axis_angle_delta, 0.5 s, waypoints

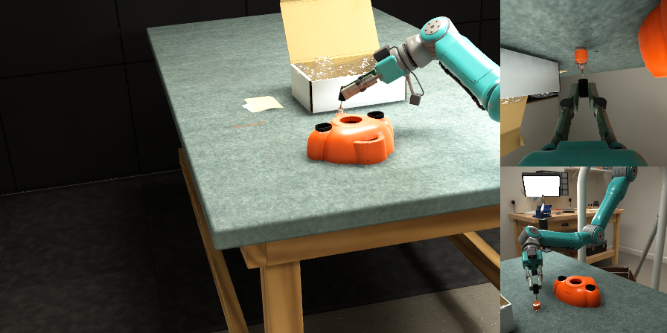R 990 -386 85, 81 29 -51, -32 95 3, 15. Camera 262 1054 584, 54 -75 -39, -83 -55 -7

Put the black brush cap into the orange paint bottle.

position: 0.2 0.1 -1.3; gripper: 0.0
